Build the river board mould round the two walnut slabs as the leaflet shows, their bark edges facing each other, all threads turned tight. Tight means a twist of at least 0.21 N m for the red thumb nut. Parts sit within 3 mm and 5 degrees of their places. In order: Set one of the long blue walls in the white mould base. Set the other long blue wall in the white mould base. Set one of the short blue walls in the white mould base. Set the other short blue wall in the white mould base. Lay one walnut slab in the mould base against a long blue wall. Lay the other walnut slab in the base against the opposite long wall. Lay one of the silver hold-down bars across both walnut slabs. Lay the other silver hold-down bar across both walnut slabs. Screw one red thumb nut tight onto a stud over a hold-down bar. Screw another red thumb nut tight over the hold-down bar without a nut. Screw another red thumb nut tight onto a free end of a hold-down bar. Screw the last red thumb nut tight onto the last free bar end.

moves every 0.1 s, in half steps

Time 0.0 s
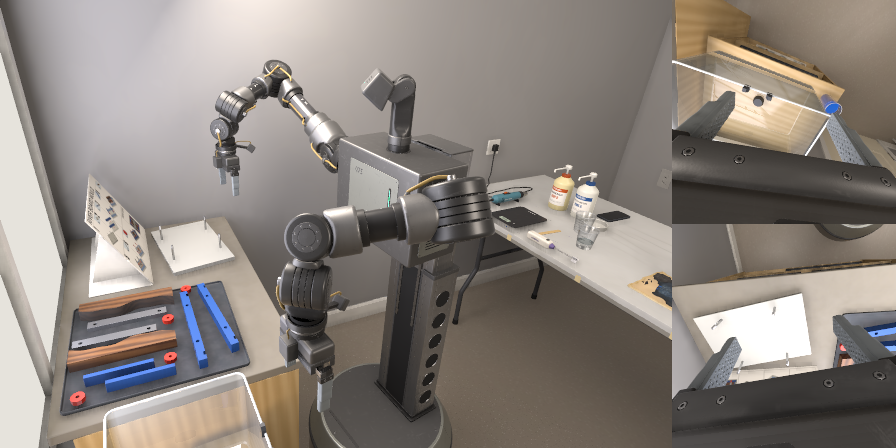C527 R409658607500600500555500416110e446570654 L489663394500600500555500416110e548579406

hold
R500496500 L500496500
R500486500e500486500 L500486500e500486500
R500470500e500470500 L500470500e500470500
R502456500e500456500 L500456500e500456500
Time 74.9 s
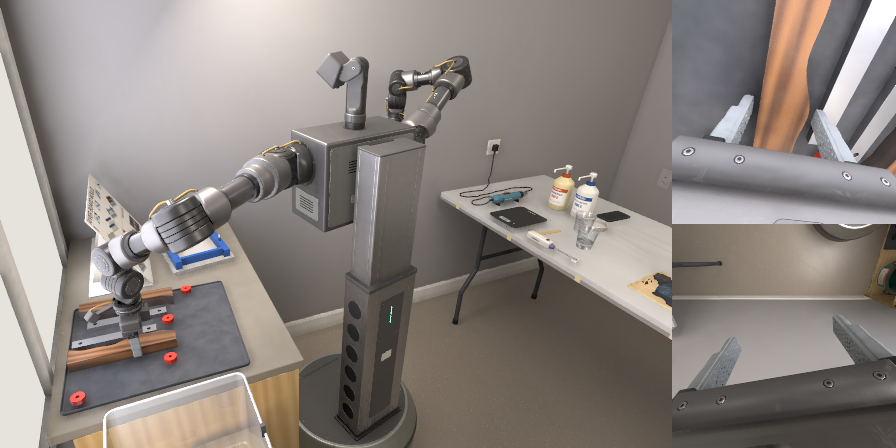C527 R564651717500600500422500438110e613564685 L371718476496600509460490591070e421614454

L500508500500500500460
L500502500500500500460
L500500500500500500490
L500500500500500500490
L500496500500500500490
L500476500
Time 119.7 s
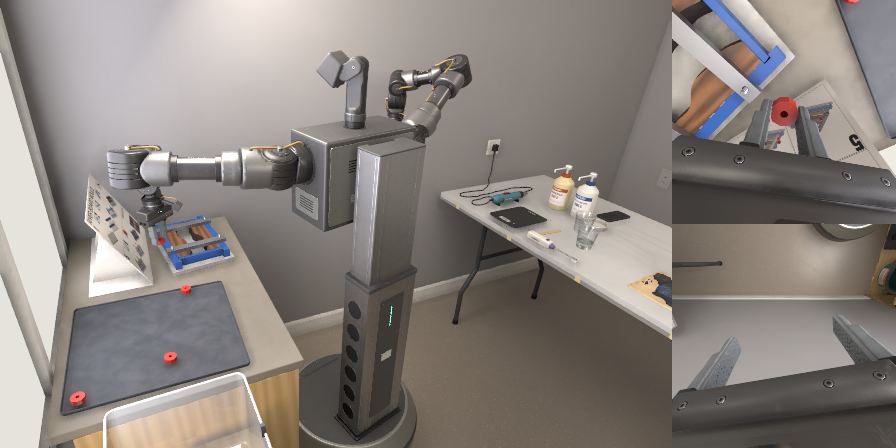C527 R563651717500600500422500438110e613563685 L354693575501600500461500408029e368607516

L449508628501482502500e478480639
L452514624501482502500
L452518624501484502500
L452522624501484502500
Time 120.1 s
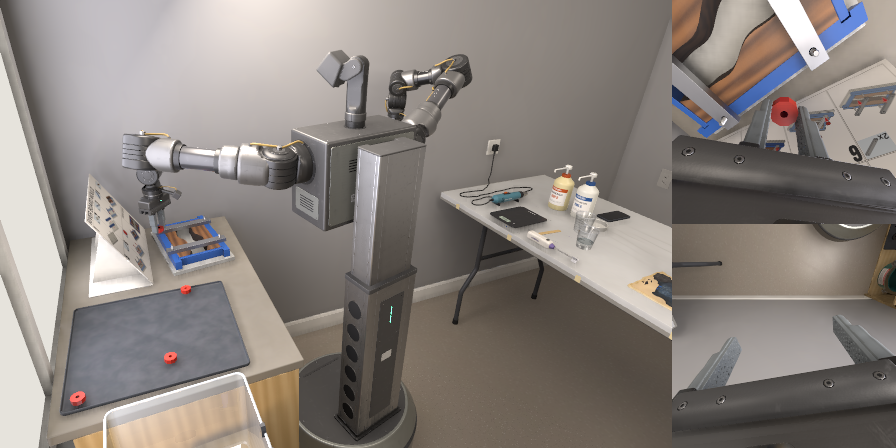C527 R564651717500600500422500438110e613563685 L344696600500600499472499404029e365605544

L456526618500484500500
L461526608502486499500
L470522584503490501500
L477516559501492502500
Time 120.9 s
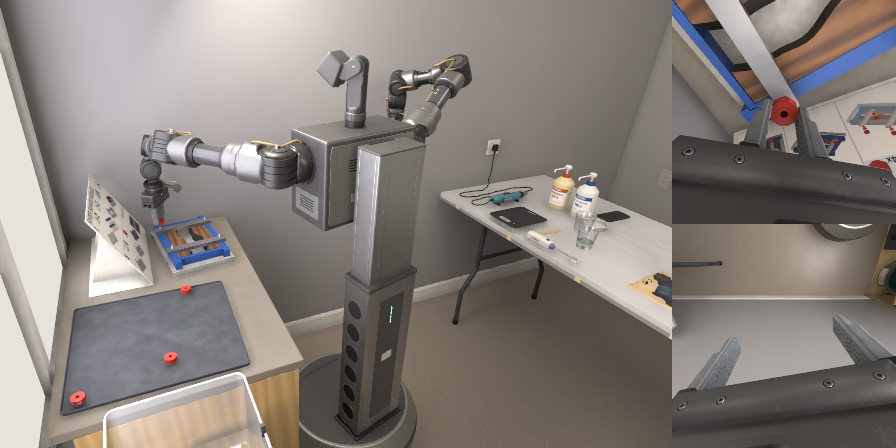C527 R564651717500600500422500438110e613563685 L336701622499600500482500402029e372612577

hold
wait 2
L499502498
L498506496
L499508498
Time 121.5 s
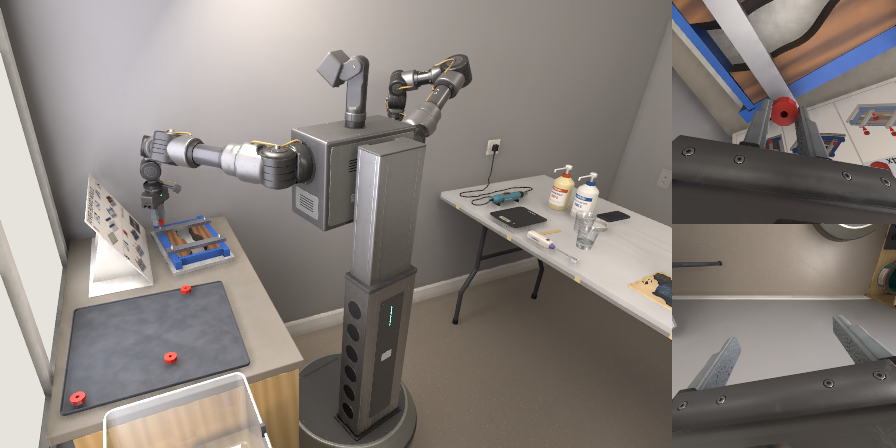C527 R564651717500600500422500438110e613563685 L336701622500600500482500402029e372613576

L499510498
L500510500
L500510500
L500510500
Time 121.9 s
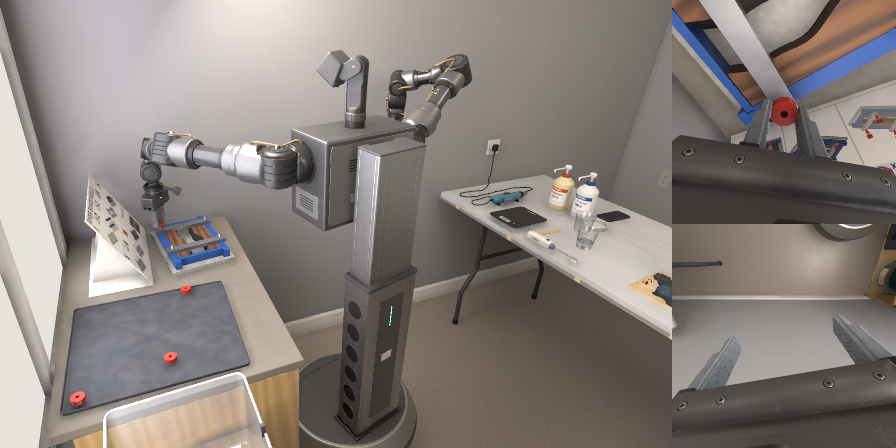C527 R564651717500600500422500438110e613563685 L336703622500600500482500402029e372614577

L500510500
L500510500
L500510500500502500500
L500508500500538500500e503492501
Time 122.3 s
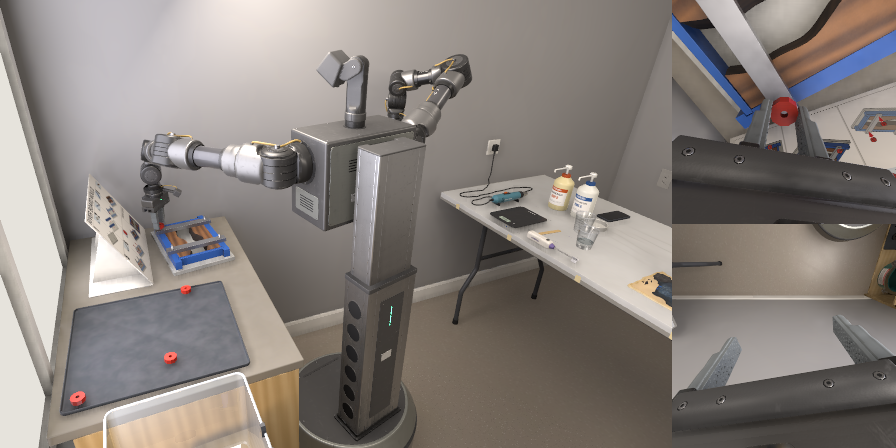C527 R564651717500600500422500438110e613563685 L336705622500600500480500402029e373615577

L500504500500584500500e500478504
L502506499500616500500
L502506499500628500500e499490498
L502506499500628500500e499500498
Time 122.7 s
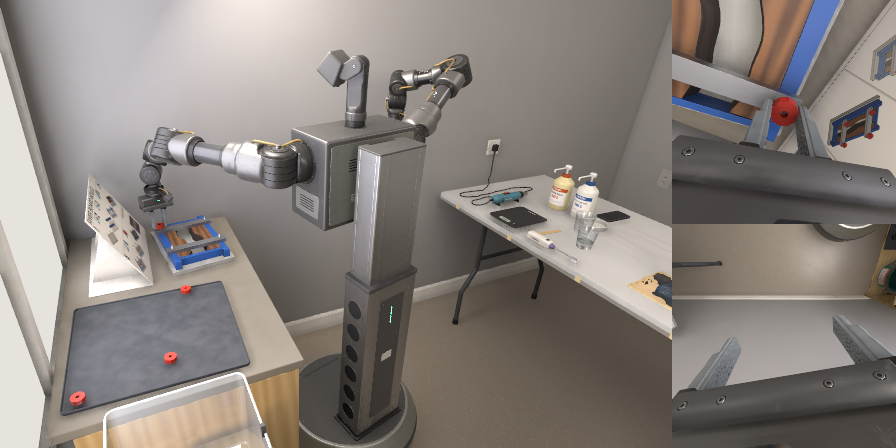C527 R564651717500600500422500438110e613562685 L336705622500600500418500443029e373611578

L502506499500628500500e499504498
L502506499500630500500e499502498
L502506499500630500500e499504498
Re501506497 L501506497500628500500e499506498
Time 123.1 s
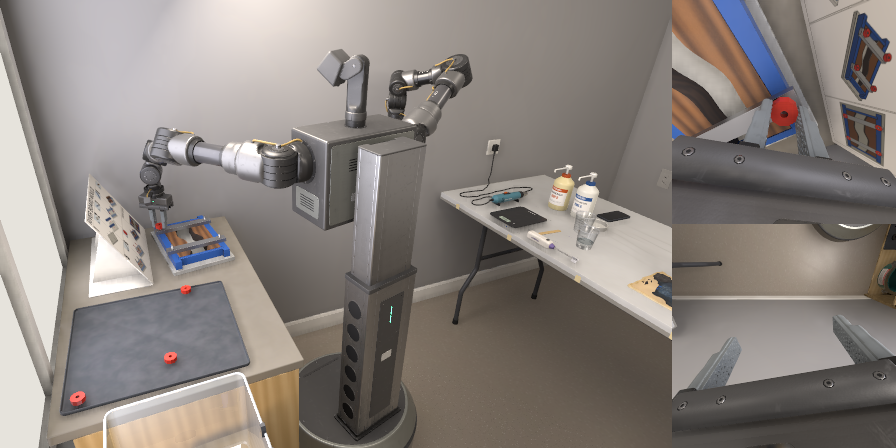C527 R564651717500600500422500438110e613562685 L336705622500600500403500524029e373611577

L499506498500630500500e499504498
L499506498500630500500e500502500
L499506498498628501500e501504502
L499506498498630501500
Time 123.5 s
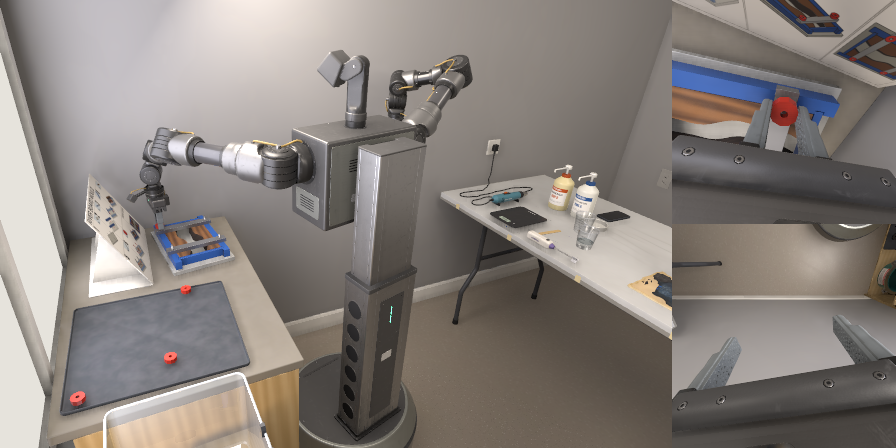C527 R564651717500600500422500438110e613563685 L336705622500600500455500589029e373612577

L499506498500630500500e497502499
L499506498500628500500e500502500
L499506498500628500500e500506500
L499506498500630500500e500506500
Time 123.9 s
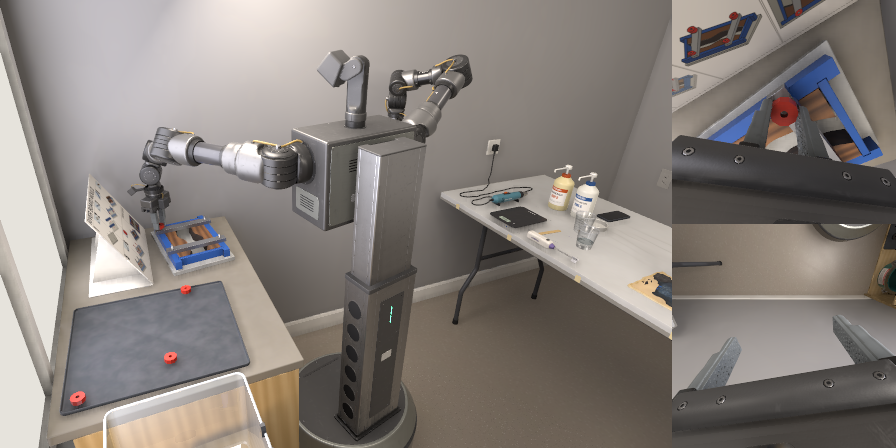C527 R564651717500600500422500438110e613563685 L336705622500600500539500592029e373611577

L499506498500630500500
L500506500500630500500e501502502
L500506500500628500500e501504502
L500506500500628500500e498508501
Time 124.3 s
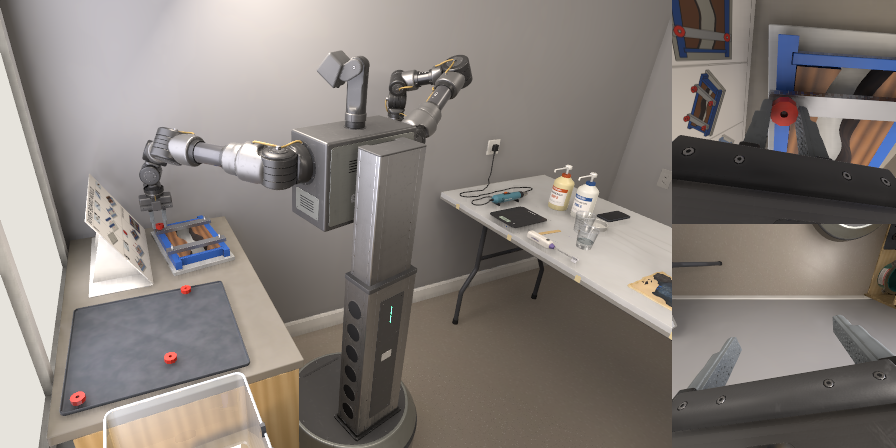C527 R564651717500600500422500438110e613563685 L336705621500600500595500530029e373611578

L500506500500628500500e498506501
L500506500500630500500e498504501
L500506500500628500500
L500506500500628500500e499492503
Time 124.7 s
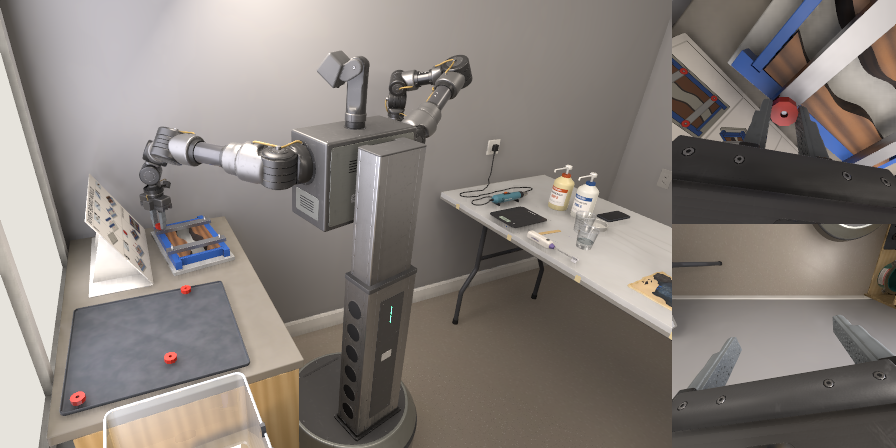C527 R564651717500600500422500438110e613563685 L336705621500600500585500448029e373611578

L500506500500626500510
L500504500500588500508
L500502500500536500500
L500498500500470500500
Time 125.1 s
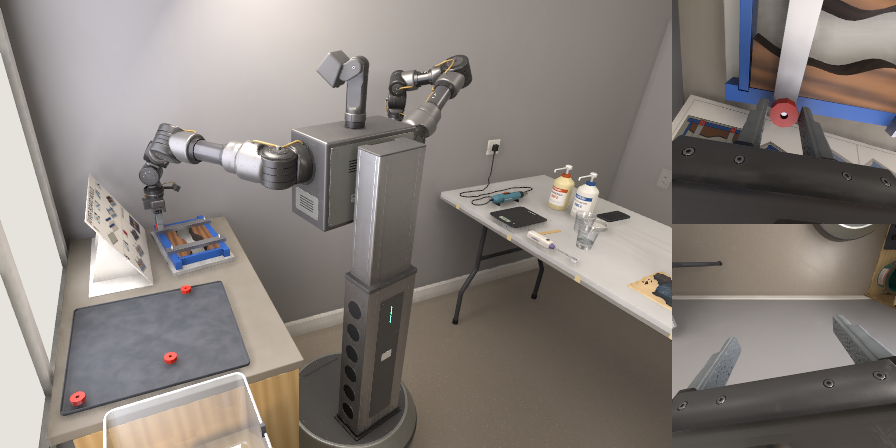C527 R564651717500600500422500438110e613563685 L336706622500600500553500415037e373609578

L500498500500418500500
L500500500500388500500
L500500500500380500500
L500500500500378500500
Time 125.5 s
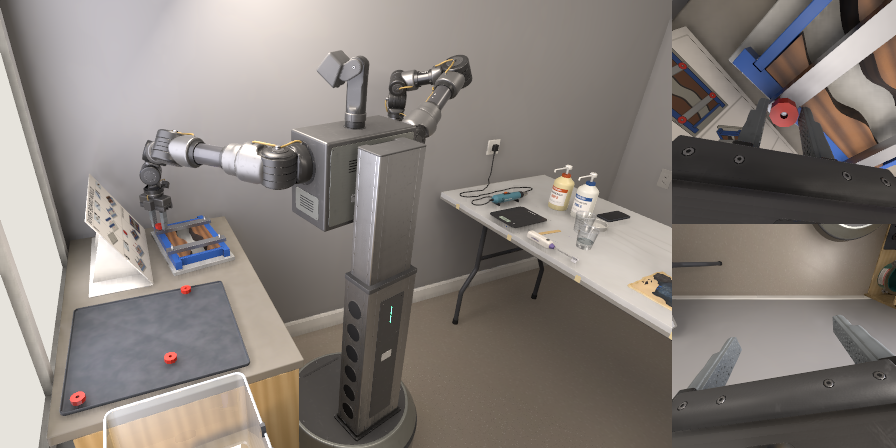C527 R564651717500600500422500438110e613563685 L336705622500600500596500472037e373613578

L500500500500378500500
L500500500500378500500
L500500500500380500500
L502500499500378500500e497510497
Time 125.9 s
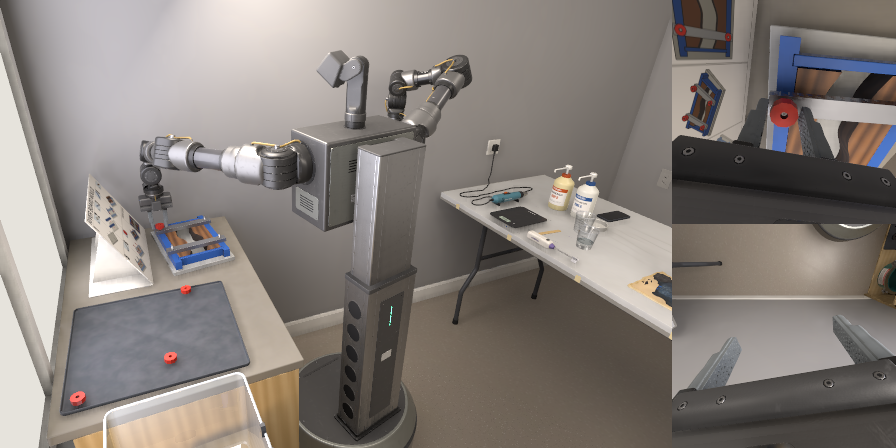C527 R564651717500600500422500438110e613563685 L336705622501600500585499552037e373617577

L502500499498378501500
L500500500498378501500e502498499
L500500500500378500500
L500498500500378500500e501496497
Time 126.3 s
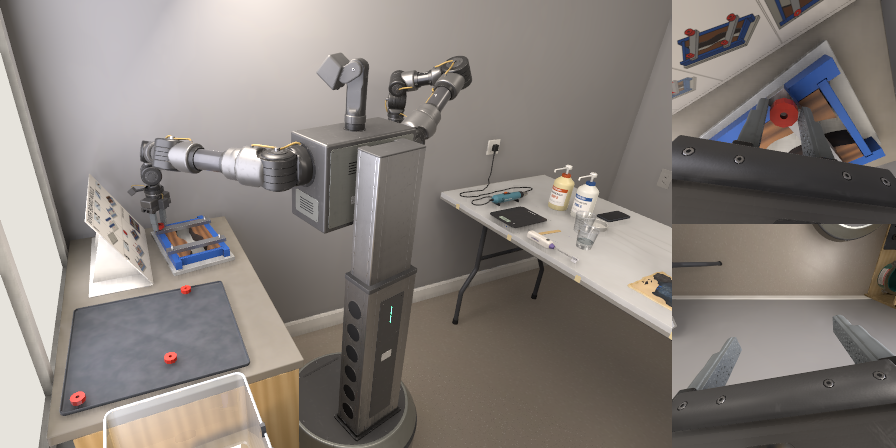C527 R564651717500600500422500438110e613564684 L336706622500600500520500598037e373618577

L500498500500378500500e501492502
L499500498500378500500
L502502499500376500500e497506499
L500500500500376500500e499502498
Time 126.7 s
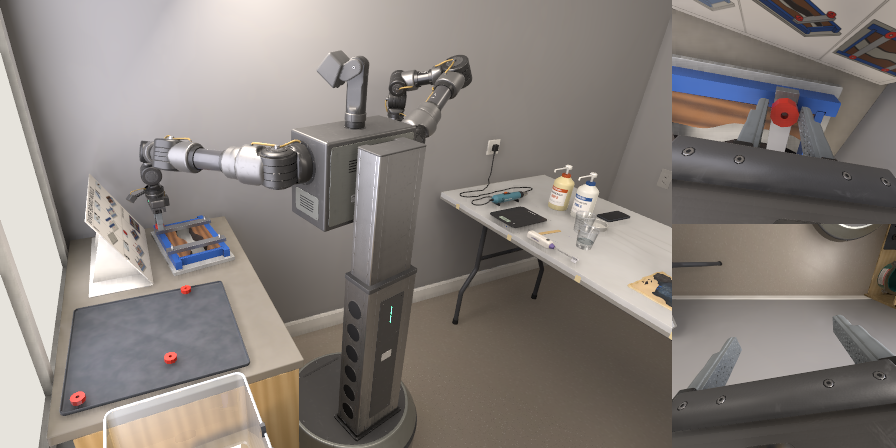C527 R564651717500600500422500438110e613563685 L336706622500600500441500580037e373618577

L500500500500378500500e498498501
L500500500500380500500e500498500
L499500498500378500500
L500498500500378500500e500498500
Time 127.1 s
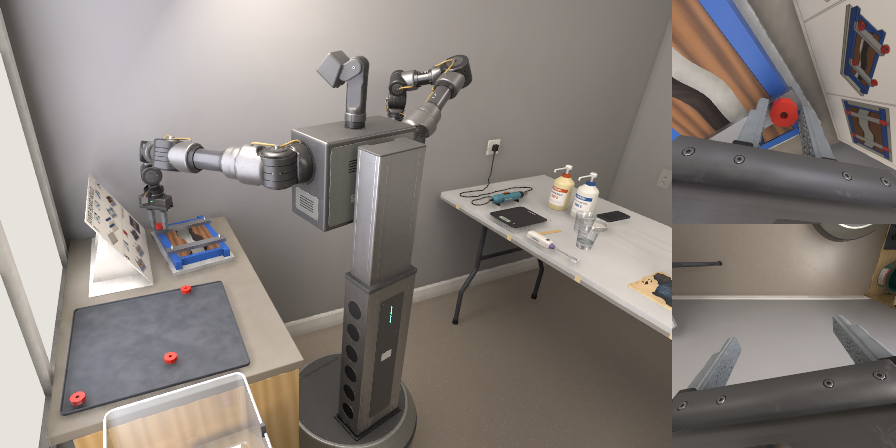C527 R564651717500600500422500438110e613563685 L336706622500600500401500512037e373618577

L500500500500376500500
L500500500500378500500e499498503
L502500499500378500500e498498501
L500498500500378500500e502496499
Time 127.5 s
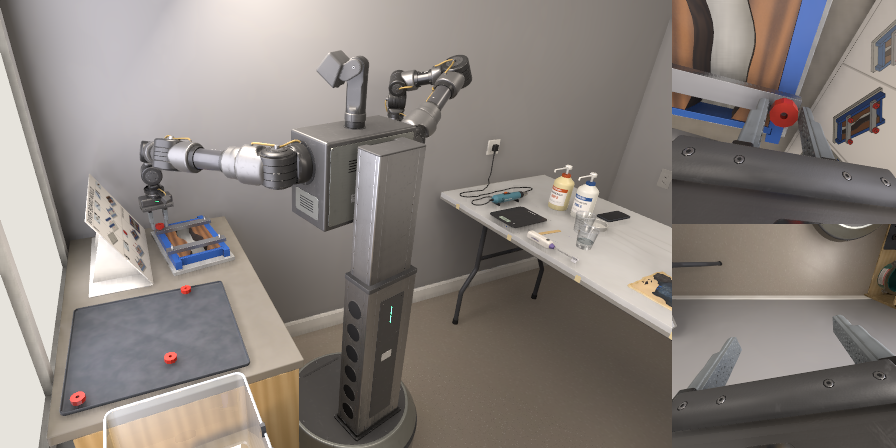C527 R564651717500600500422500438110e613563685 L336706622500600500424500435037e373618577

L500498500500378500488e503500501
L500500500500378500500
L500502500500382500500
L499502498500414500500
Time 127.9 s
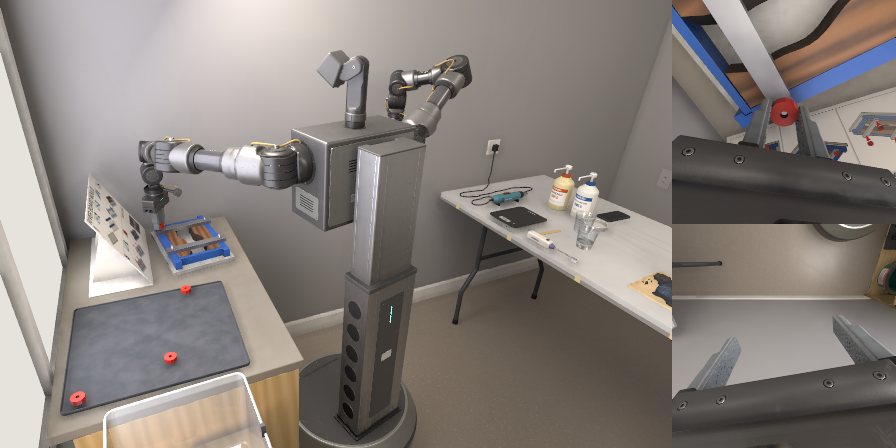C527 R564651717500600500422500438110e613563685 L336705622500600500495500400030e373619577

L500502500500460500500
hold
L500502500500500500494
hold
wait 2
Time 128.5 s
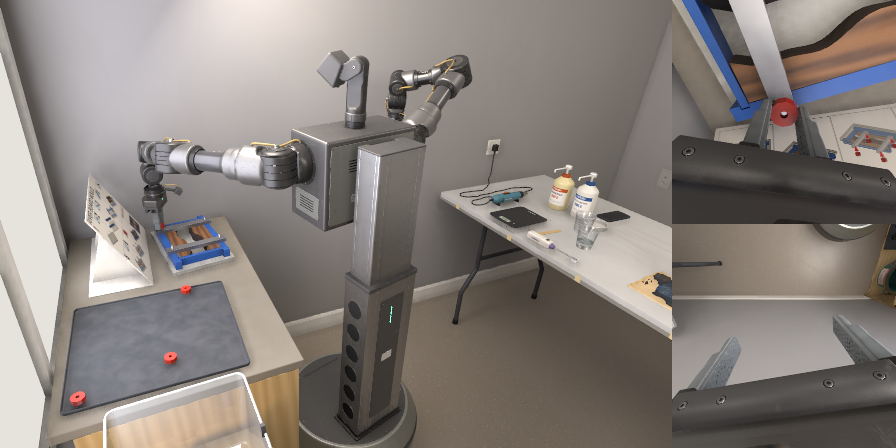C527 R564651717500600500422500438110e613563685 L336705622500600500504500400029e373620577

L500502500500546500500
L500502500500592500500
L500502500500620500500e497478497
L500502500500622500500
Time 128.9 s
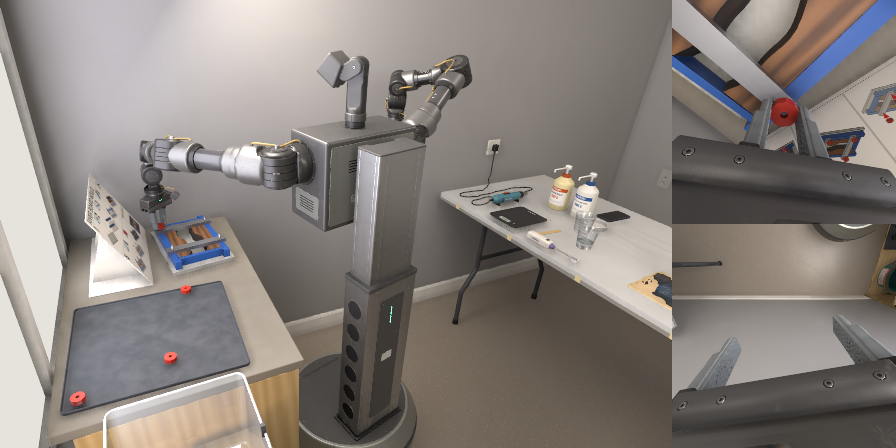C527 R564651717500600500422500438110e613563685 L336705622500600500447500415029e373618577

L500502500500624500500
L500502500500622500500
L500502500500622500500
L500502500500622500500
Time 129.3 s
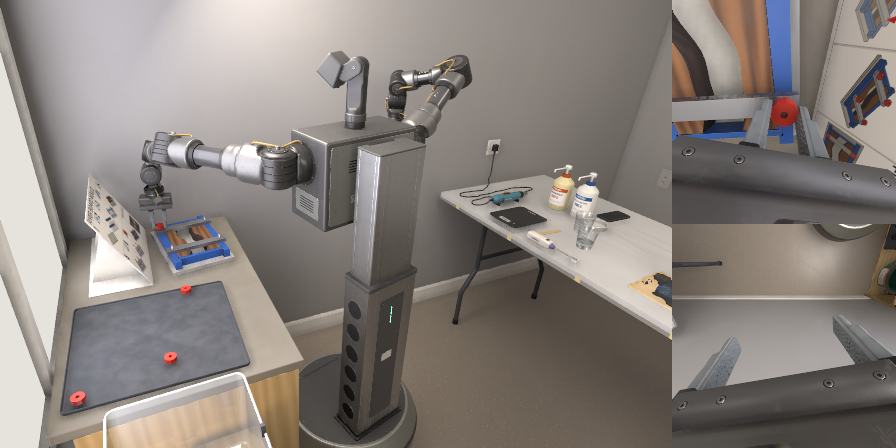C527 R564651717500600500422500438110e613563685 L336705622500600500402500482029e372614577

L500502500500622500500
L500502500500622500500e501490502
L500502500500622500500
L500502500500622500500e498502501
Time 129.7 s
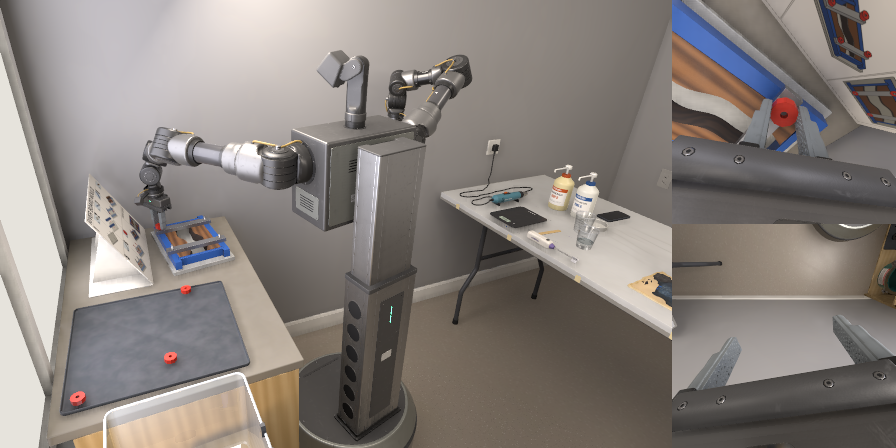C527 R564651717500600500422500438110e613563685 L336705622500600500420500560029e373611577

L500502500500622500500
L500502500500622500500e498506501
L500502500500622500500
L500502500500622500500e501502502
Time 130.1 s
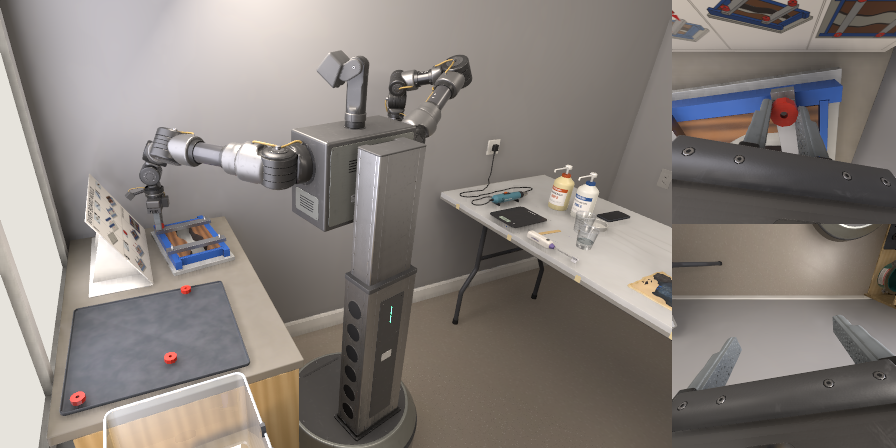C527 R564651717500600500422500438110e613563685 L336706622500600500490500599029e373611577

L500502500500622500500e501504502
L500502500500622500500e498508501
L500502500500624500500
L500502500500624500500e499500503
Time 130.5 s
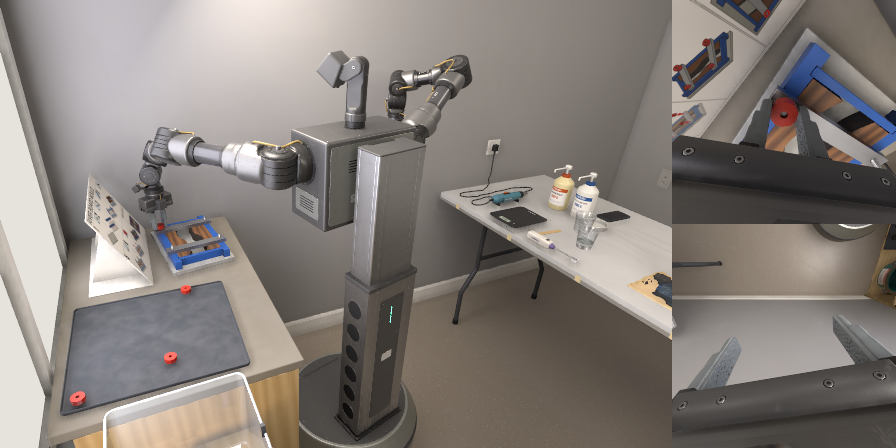C527 R564651717500600500422500438110e613563685 L336706622500600500567500575029e373612578

L500502500500622500500e498504501
L500502500500622500500e500508500
L500502500500622500500
L500502500500622500500e498500501
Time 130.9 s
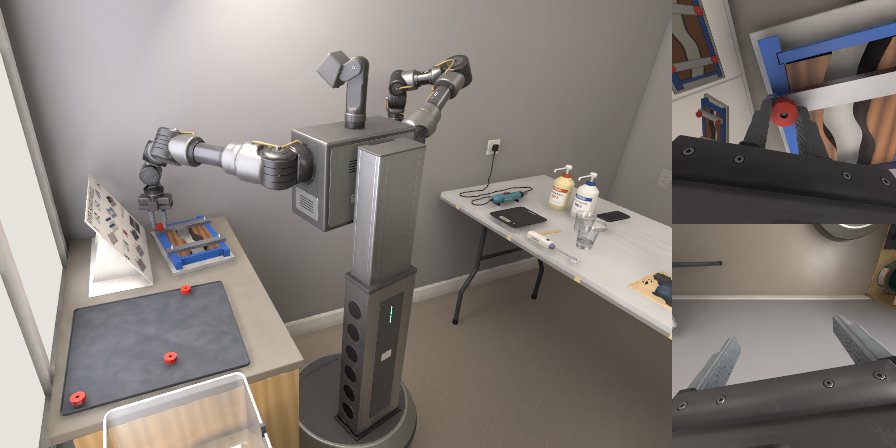C527 R564651717500600500422500438110e613563685 L336706622500600500600500501029e373612578

L500502500500622500500e498502501
L500502500500622500500
L500502500500622500500
L500502500500614500510
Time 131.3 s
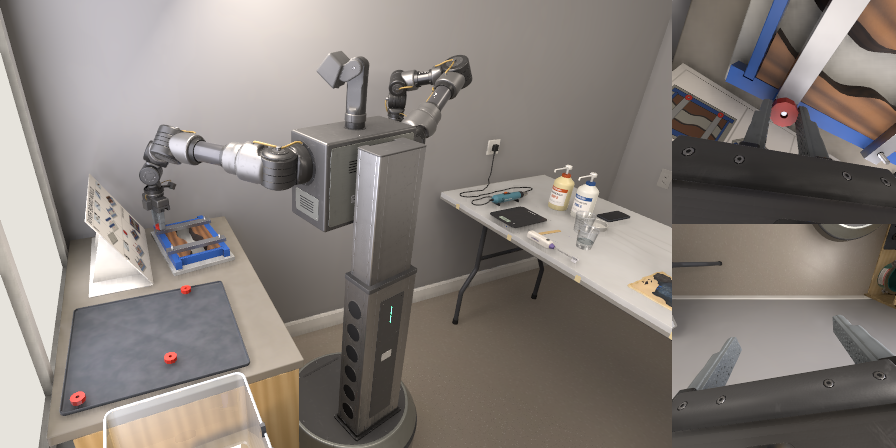C527 R564651717500600500422500438110e613563685 L336706622500600500569500427029e373610578

L500502500500572500508
L500502500500520500500
L498498501500456500500
L499498498500408500500
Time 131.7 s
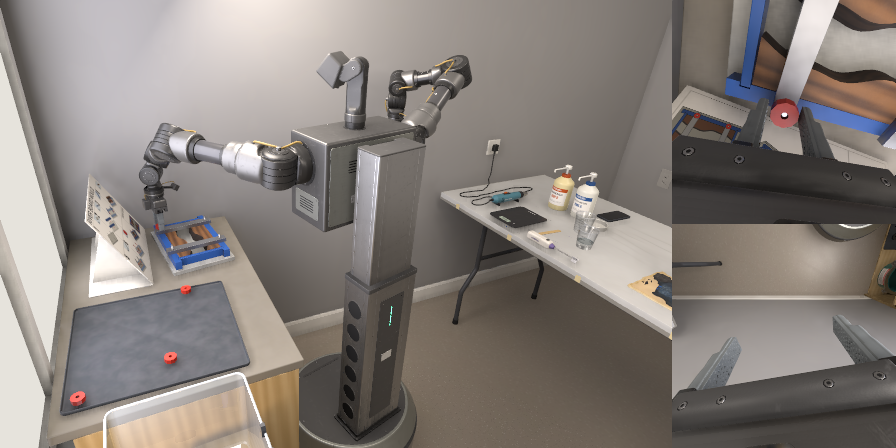C527 R564651717500600500422500438110e613563685 L336706622500600500567500426037e373609579

L499498498500382500500
L499500498500378500500
L500500500500378500500
L500500500500380500500
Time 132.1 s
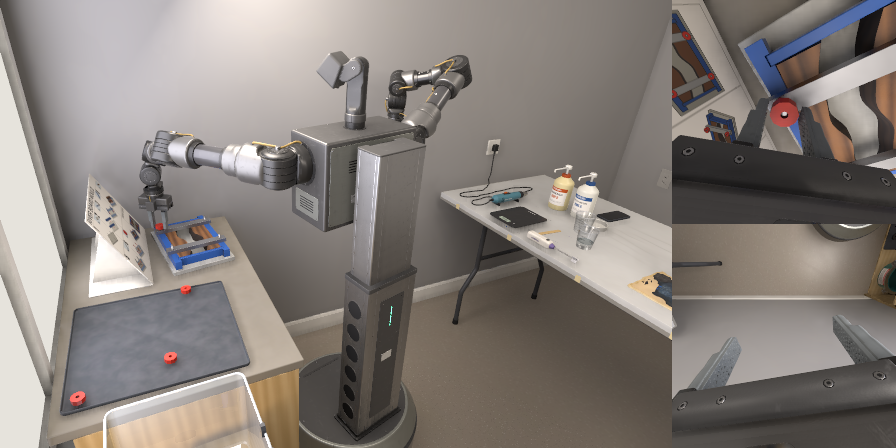C527 R564651717500600500422500438110e613563685 L336706622501600500600499499037e373614578

L500500500500380500500
L502500499500378500500
L502500499500378500500
L500500500500378500500e501508497
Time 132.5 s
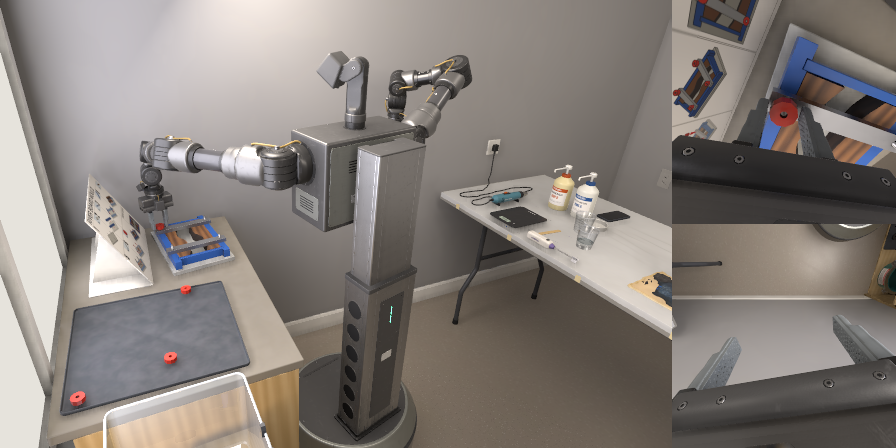C527 R564651717500600500422500438110e613563685 L336706622500600500569499573037e373618577

L500500500500378500500
L500500500500378500500e499496503
L500500500500380500500
L500500500500380500500e498496501
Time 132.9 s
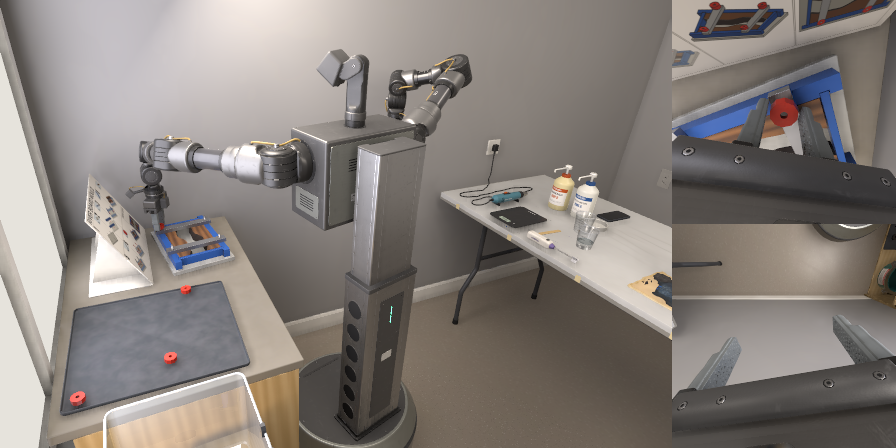C527 R564651717500600500422500438110e613563685 L336706622500600501493499600037e373618577

L500502500500378500500e498498501
L499500498500378500500e498496501
L500498500500378500500
L500498500500378500500e499504503
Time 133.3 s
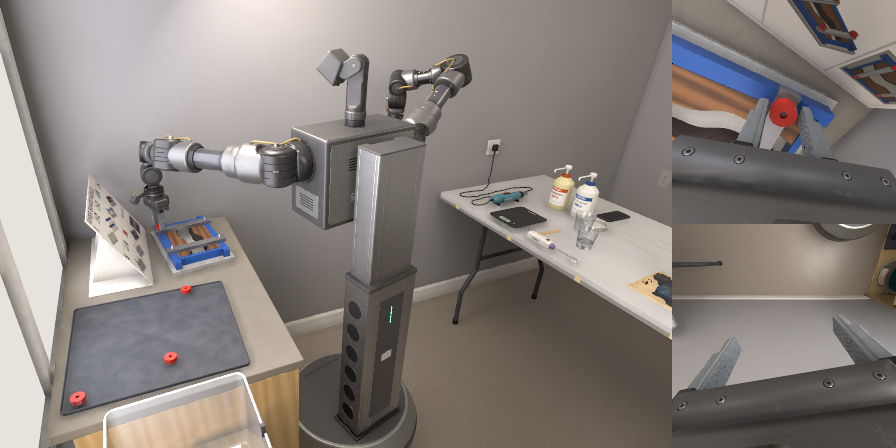C527 R564651717500600500422500438110e613562685 L336706622500600500421499562037e373618577

L502502499499378498500e501500502
L500500500500380500500e498494501
L500498500500378500500
L500498500500378500500e501500502
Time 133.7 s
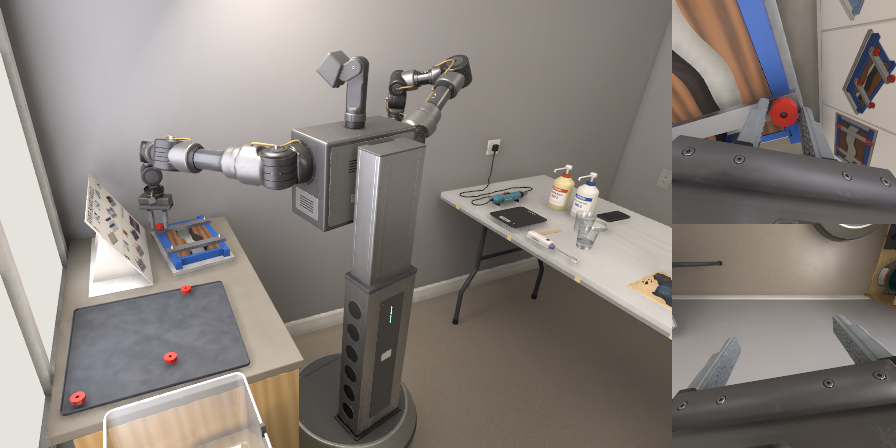C527 R564651717500600500422500438110e613563685 L336706622500600500401500485037e373618577

L501500497500376500500e498498501
L500500500500378500500e502494499
L500500500500376500500
L500500500500378500488e503502501
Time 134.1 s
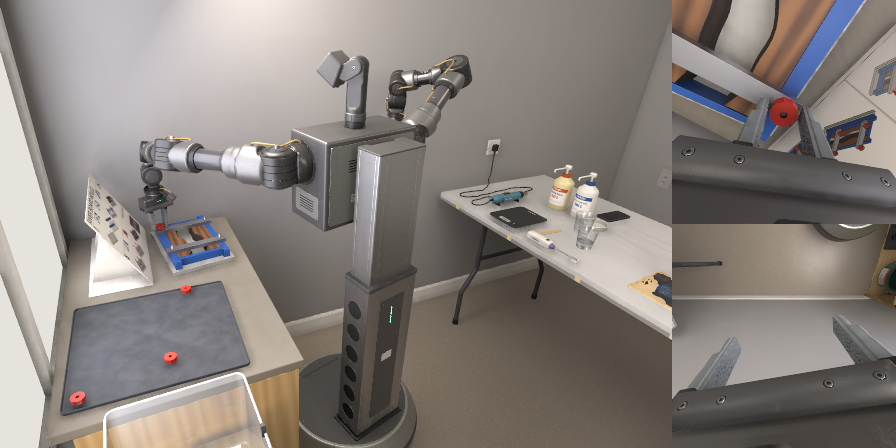C527 R564651717500600500422500438110e613563685 L336706622500600500445500417037e373618577

L502500499500378500500
L500500500500386500500
L500498500500424500500
hold
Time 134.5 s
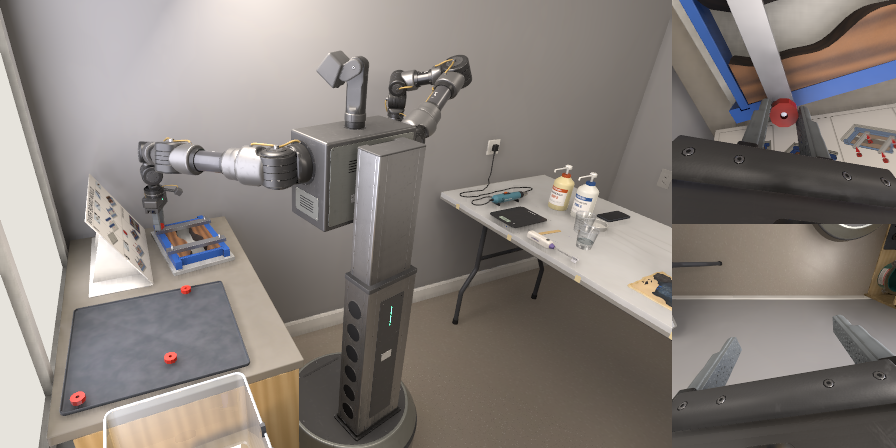C527 R564651717500600500422500438110e613563685 L336706622500600500506500400031e373620578

L500498500500492500492
hold
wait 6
L501496497
hold
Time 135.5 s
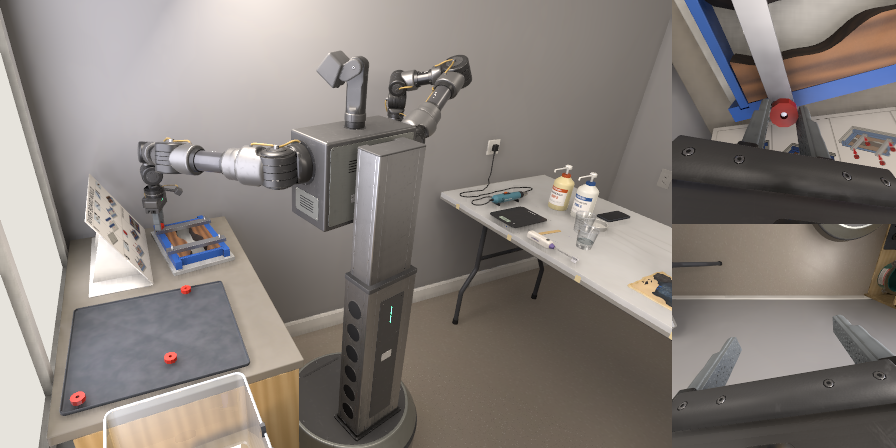C527 R563651717500600500422500438110e613563685 L336706622500600500507500400031e373620577

hold
hold
L500496500500548500500
L500496500500594500500e499480498
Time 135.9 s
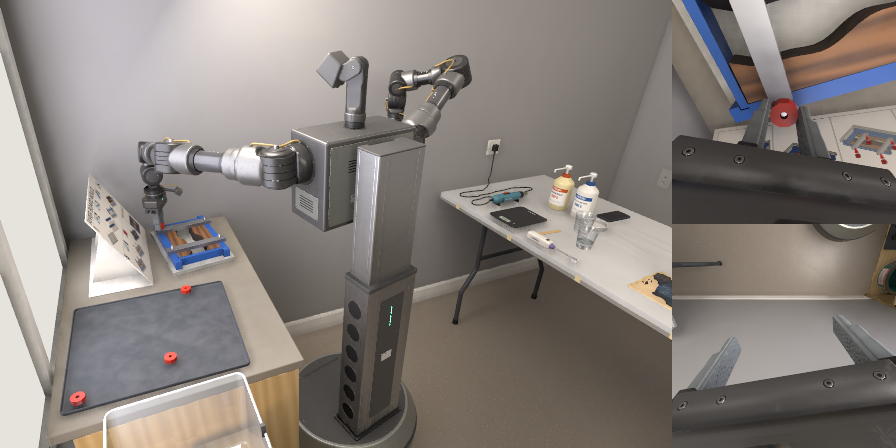C527 R563651717500600500422500438110e613563685 L336706622500600500498500400031e373620577

L500496500500622500500
L500496500500624500500
L500496500500624500500
L500496500500626500500
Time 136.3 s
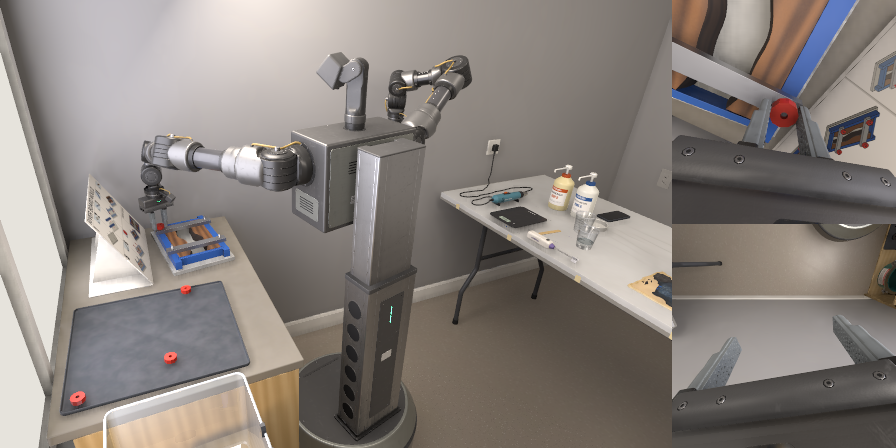C527 R563651717500600500422500438110e613564684 L336706622500600500425500434031e373616577

L500496500500626500500e500472504
L502496499500624500500
L502496499500624500500e497486499
L502496499500624500500
